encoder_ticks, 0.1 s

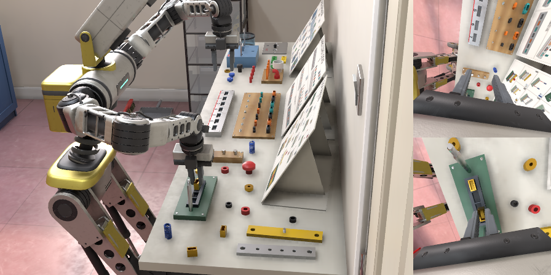R joints 102 45 -115 124 -90 62 -12, 349 -120 81, 1 17 -99, 100 -1 1, 14. L joints 133 64 -110 111 -66 101 -43, 372 291 289, 0 0 -100, 100 2 0, 47. Torso joints 385. Base. Camera 709 -1606 986, -19 87 -45, 98 19 -5
3210,2557,741,3462,1022,2753,1910,14,3556,2772,798,3308,1292,3199,1561,47,385,0,0,2048

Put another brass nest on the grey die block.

3200,2550,729,3472,1006,2740,1912,0,3556,2772,798,3308,1293,3200,1561,47,384,0,0,2048
